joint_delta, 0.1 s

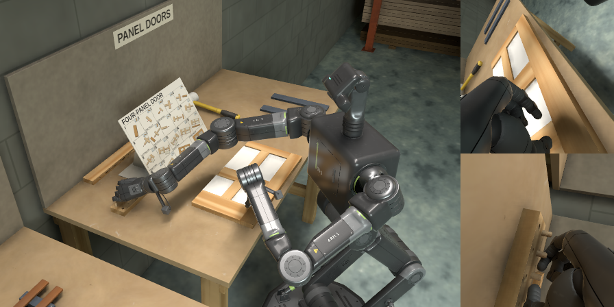R joints 82 24 -90 57 19 -67 23, 722 -319 27, 16 -80 -57, 98 20 0, 10, tips 18 29 107, 18 65 107, 6 43 74, -10 40 66, -21 39 60. L joints 65 12 -61 110 87 -83 -51, 312 -95 67, 19 -19 -96, 71 71 0, 14, tips 15 -26 124, 15 -68 125, 6 -43 74, -10 -40 66, -22 -39 60. Torso joints 271. Base. Camera 774 1025 1100, -27 -78 -57, -95 32 1

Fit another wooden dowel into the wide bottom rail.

R500500500501499500501498t500503500i500498500m500500500r500500499l500500500 L500500500500500500500499t500500500i500500500m500500500l500500500 B500500500
